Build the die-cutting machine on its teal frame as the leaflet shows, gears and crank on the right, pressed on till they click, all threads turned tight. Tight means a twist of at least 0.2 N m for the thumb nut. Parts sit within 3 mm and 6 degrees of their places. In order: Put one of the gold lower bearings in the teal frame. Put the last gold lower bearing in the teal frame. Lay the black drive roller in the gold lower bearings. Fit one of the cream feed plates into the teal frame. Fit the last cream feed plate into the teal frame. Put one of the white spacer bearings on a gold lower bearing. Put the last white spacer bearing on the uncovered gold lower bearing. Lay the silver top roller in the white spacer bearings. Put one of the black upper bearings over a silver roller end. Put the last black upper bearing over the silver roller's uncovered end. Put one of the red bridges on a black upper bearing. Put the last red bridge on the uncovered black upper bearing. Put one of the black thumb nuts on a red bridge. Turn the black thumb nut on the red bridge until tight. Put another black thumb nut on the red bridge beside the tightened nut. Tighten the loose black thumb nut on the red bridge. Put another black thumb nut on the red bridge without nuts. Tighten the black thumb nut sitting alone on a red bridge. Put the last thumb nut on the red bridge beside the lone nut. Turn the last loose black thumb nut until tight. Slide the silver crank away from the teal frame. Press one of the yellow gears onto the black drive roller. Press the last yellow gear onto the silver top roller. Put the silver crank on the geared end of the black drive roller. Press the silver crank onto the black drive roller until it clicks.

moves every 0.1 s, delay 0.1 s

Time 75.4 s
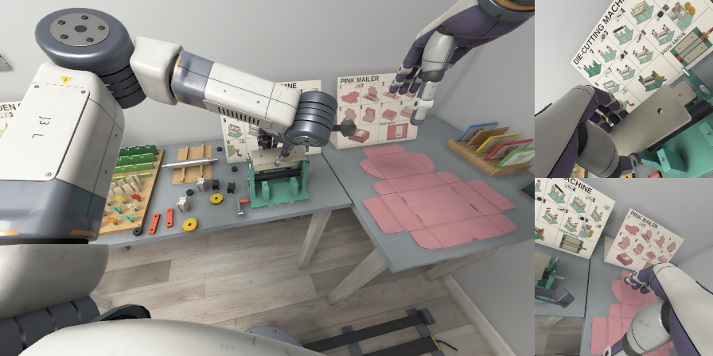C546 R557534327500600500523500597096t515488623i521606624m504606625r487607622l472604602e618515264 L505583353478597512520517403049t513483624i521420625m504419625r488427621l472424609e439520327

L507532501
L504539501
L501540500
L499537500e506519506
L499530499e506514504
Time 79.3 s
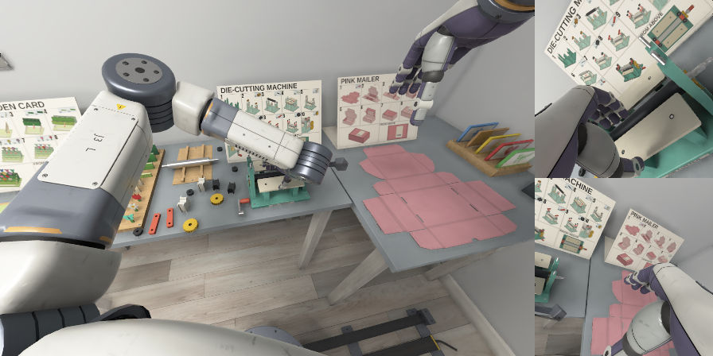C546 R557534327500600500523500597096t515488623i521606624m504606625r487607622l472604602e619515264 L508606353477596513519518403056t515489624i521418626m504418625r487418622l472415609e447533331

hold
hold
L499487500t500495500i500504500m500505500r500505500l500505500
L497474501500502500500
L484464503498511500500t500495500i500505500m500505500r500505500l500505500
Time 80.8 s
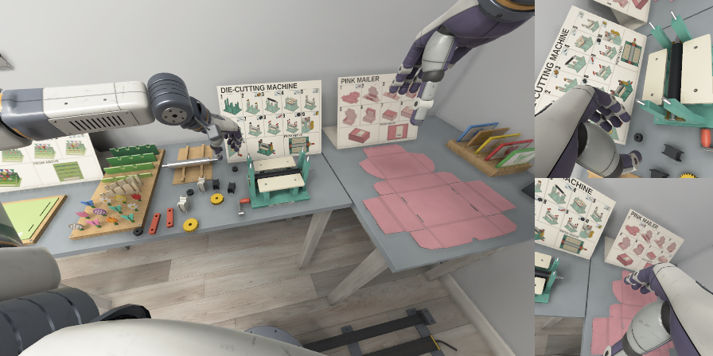C546 R557534327500600500523500597096t515488623i521606624m504606625r487607622l472604602e619515264 L467587361493599510429502430042t515481624i521425626m504424625r488424622l472422609e382535303

L458527510495531498500e485519484
L458542509495530499500
L459550509495530499500
L464549508496526499500
L473540506497521499500
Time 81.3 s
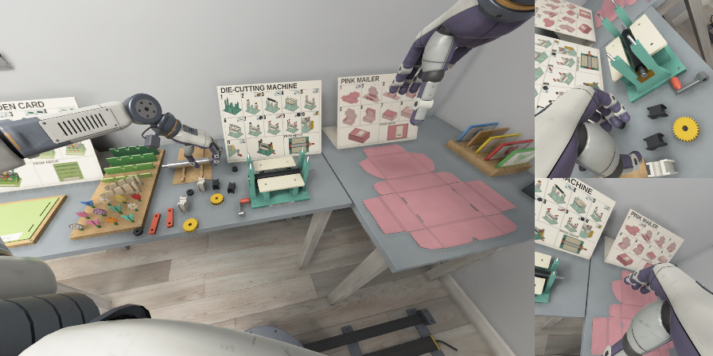C546 R557534327500600500523500597096t515488623i521606624m504606625r487607622l472604602e619515264 L446605366499600503403500474042t515482624i521425626m504424625r488424622l472422609e374545296

L482528504498515500500
L488518502499510500500
L493510501499505500500
hold
hold
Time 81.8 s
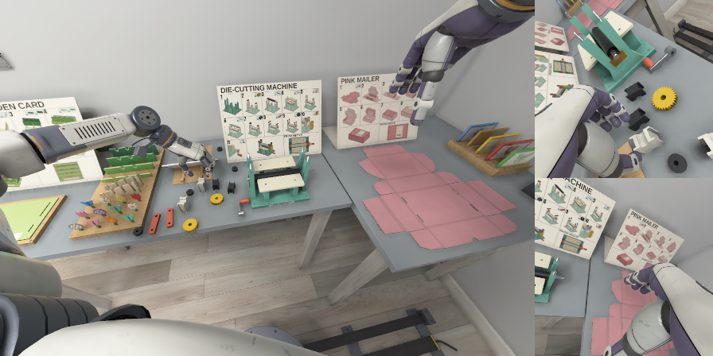C546 R557534327500600500523500597096t515488623i521606624m504606625r487607622l472604602e619515264 L439616367501600500400501493042t515482624i521425626m504424625r488424622l472422609e377550299

hold
L500508497t500495500i500505500m500505500r500506500l500505500
L500516494
L499521493i500506500m500505500r500506500l500505500
L500519495t500497500i500506500m500505500r500506500l501505500
L500515498t500497500i500506500m500505500r500506500l501505500
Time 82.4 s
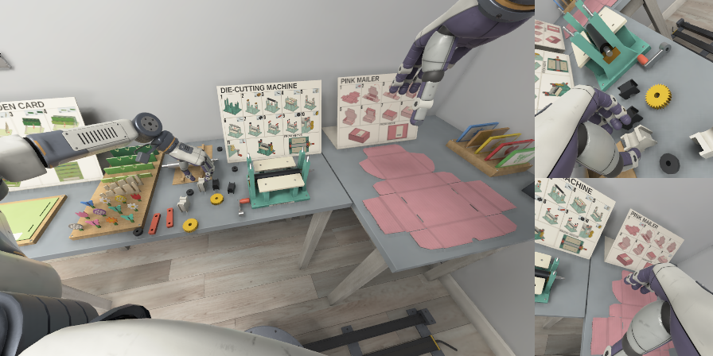C546 R557534327500600500523500597096t515488623i521606624m504606625r487607622l472604602e619515264 L439621365500600500400500493033t515477624i521430626m504429625r488430622l472427609e376552299

L501511499t500497500i500506500m500505500r500506500l500505500e501500503
L500506500t500496500i500506500m500505500r500506500l500505500
Lt500496500i500506500m500505500r500506500l500505500
Lt500496500i500506500m500505500r500506500l500505500
L500500500500500501500t500501500i500501499m500505500r500506500l500505500
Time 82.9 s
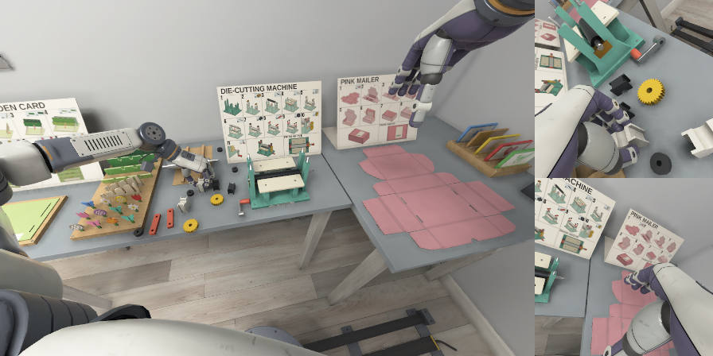C546 R557535327500600500523500597096t515488623i521606624m504606625r487607622l472604602e619516264 L439627365500600500400500493020t515473624i521439626m504437625r488439622l473435609e377553300

Lt500498500i500503499m500501500l500507500
Lt500491498i500505498m500500499
Lt501483496i499508498m500501499
L500498500t501481494i499510497m500504498
L500488500t502483495
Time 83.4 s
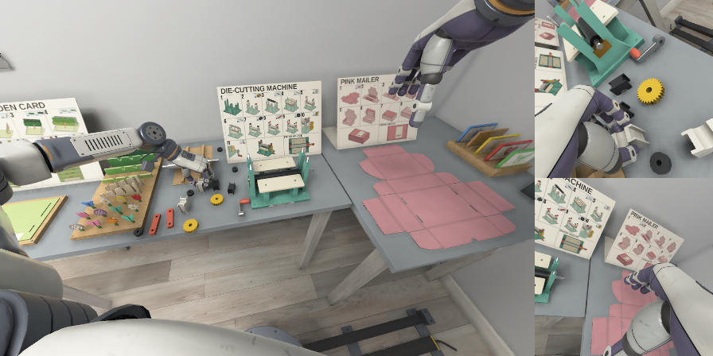C546 R557535327500600500523500597096t515488623i521606624m504606625r487607622l472604602e619516264 L439627365499600500400499493017t515472624i521441626m504439625r487445622l472443609e377553300

L501475500t502483495i499513496m500506498r500502499l500501500
L506458501
L511446501500500499500m501506498
L516438501e501482499
L519437501500499499500e503479501
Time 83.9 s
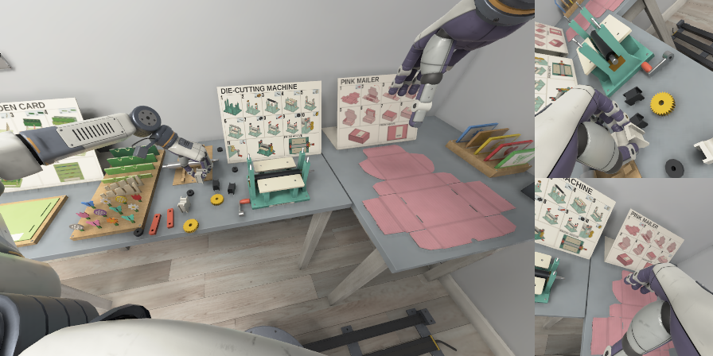C546 R557534327500600500523500597096t515488623i521606624m504606625r487607622l472604602e619516264 L441612365500600500400500493016t515470624i520440626m504439625r487447621l472445609e376550298

L527440501500499498500
L536447501500499498500
L548465502500498497500
L559481504500497497500
L565494504500497496500e527488526
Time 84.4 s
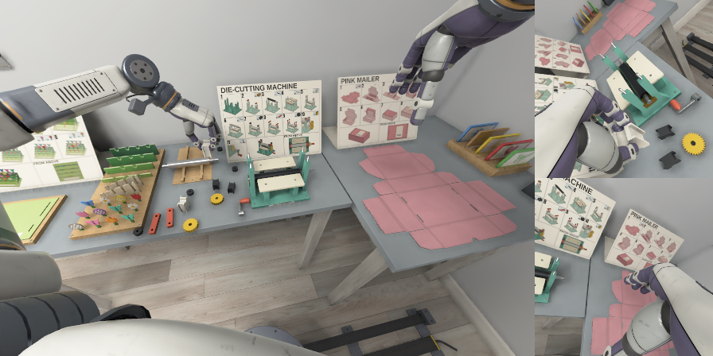C546 R557534327500600500523500597096t515488623i521606624m504606625r487607622l472604602e619515264 L457584366503600501400503491016t515471624i520440626m504439625r487447621l472445609e380540303

L566499504501497496500e530488526
L566500503501497495500e532491526
L565501503501498495500e536491526
L566501503501498495500
L566503503501497496500
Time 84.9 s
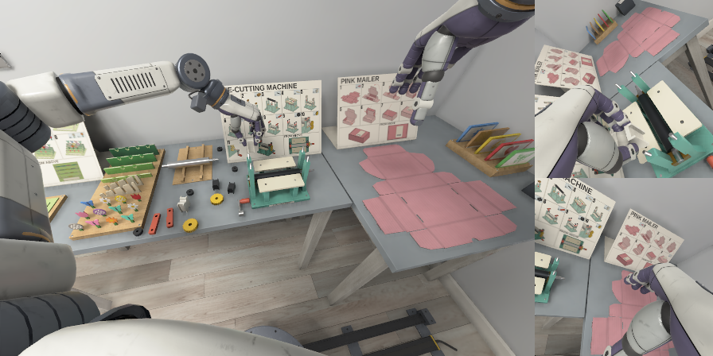C546 R557534327500600500523500597096t515488623i521606624m504606625r487607622l472604602e619515264 L490582367510599501401510487016t515471624i520440626m504439625r487447621l472445609e396535316

L564503504501497496500
L560504504501497496500e543496519
L549504503501498496500e537496514
L537503502501498497500
L524502502
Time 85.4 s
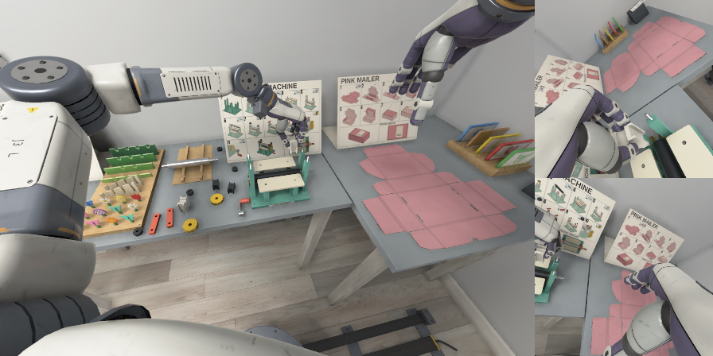C546 R557534327500600500523500597096t515488623i521606624m504606625r487607622l472604602e618515264 L521584368516599503403516483016t515471624i520440626m504439625r487447621l472445609e418532327

L516501501501499498500
L508500501
hold
hold
hold
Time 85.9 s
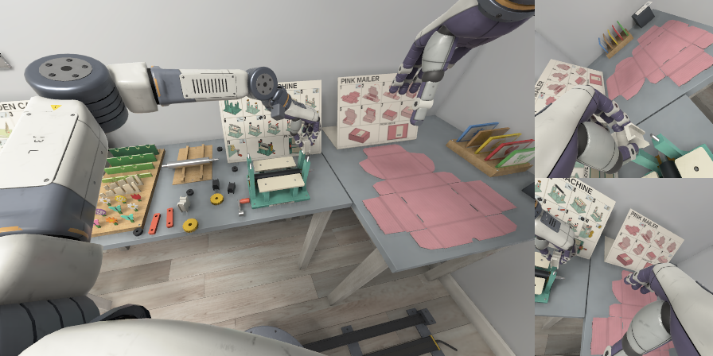C546 R557534327500600500523500597096t515488623i521606624m504606625r487607622l472604602e619515264 L529584369519598504404519481016t515471624i520440626m504439625r487447621l472445609e424532328

Lt501483495i500510497r501496500l500497500
Ll500496500
Ll500495500
Lr501496500l500495501
Lt501484495l500494501
Lr501496499l500495500
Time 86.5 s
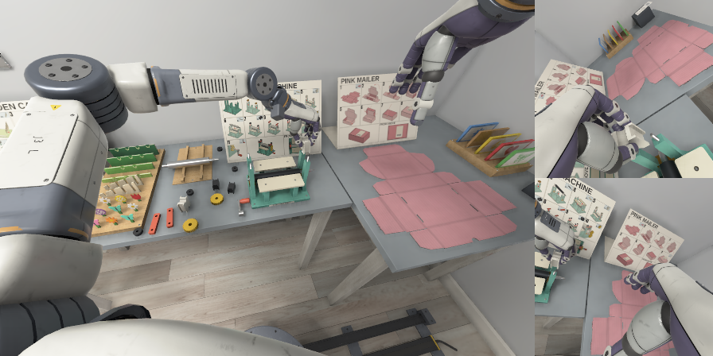C546 R557534327500600500523500597096t515488623i521606624m504606625r487607622l472604602e619515264 L529584369519598504404519481016t515470624i521440626m504439626r489442621l472438610e423533328

Lr501497499l501496500
hold
Lr498495501l501495500
Lr498494501
Lr499494501l500496500
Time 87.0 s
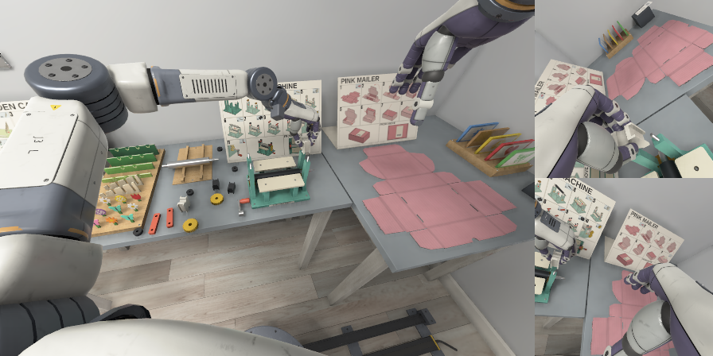C546 R557534327500600500523500597096t515488623i521606624m504606625r487607622l472604602e619515264 L529584369519598504404519481016t515470624i521440626m504439626r489436621l473431610e423533328

Lr500495501l500496500
Lr500495500l500496499
L499504501499499498500r500495500
L498511502498497494500
L498516502497497493500
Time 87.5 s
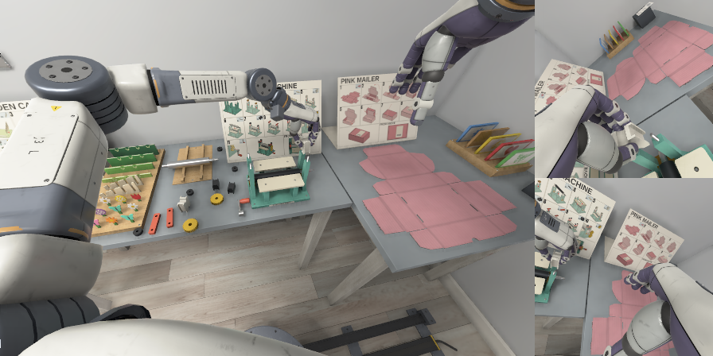C546 R557534327500600500523500597096t515488623i521606624m504606625r487607622l472604602e618515264 L528585369520598503404520480016t515470624i521440626m504439626r488427621l473426609e423533329

L499515501498498495500
L500511500
L501508499
L502505500500500502500
L505502501499500506500e514489502
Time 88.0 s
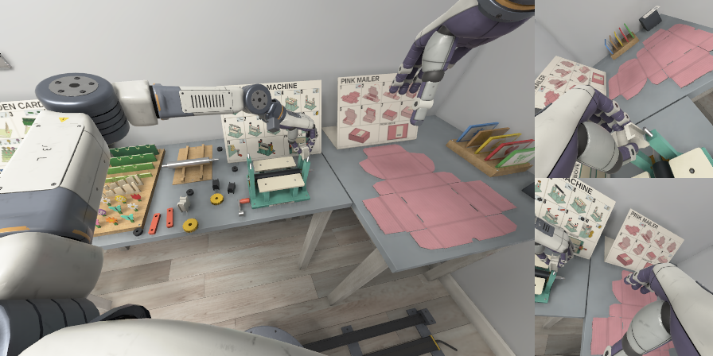C546 R557534327500600500523500597096t515488623i521606624m504606625r487607622l472604602e618515264 L529591370526597502406526478016t515470624i521440626m504439626r488427621l473425609e420539329

L507501502498500510500
L509504502498500514500
L507508501498500513500
L503512500
L499518500500500500500
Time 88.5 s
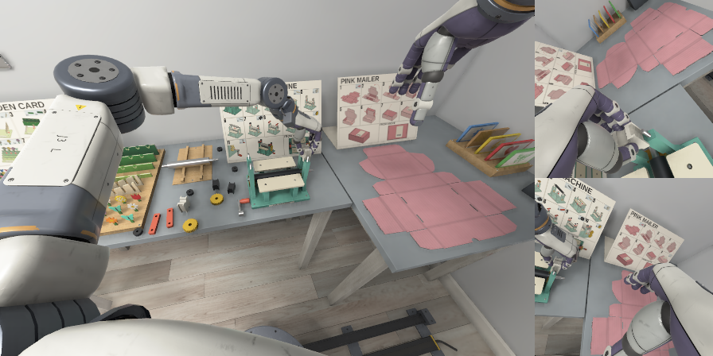C546 R557534327500600500523500597096t515488623i521606624m504606625r487607622l472604602e618515264 L531594370508600498403507477016t515470624i521440627m504439626r488427621l473425609e431533330

L499523500501500497500
L499523500500500497500e498512502
L500519500500500498500
L500514500
L500511500
